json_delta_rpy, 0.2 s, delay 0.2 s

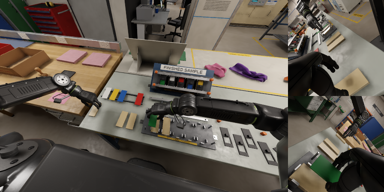R 366 18 941, 4 16 -99, 0 99 16, 35, tips 13 16 104, 20 64 105, 5 64 105, -9 35 47, -18 35 43. L 361 384 928, 0 0 -100, -9 100 0, 49, tips 13 -8 104, 20 -70 105, 5 -71 106, -8 -34 56, -18 -32 50. Base. Camera 126 17 1427, 60 14 -79, 22 -97 0

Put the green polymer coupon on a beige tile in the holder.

{"right": {"position": {"x": 0.2, "y": 0.4, "z": -0.1}, "grip": 0.26}, "left": {"position": {"x": 0.1, "y": 0.3, "z": -0.2}, "grip": 0.62}}
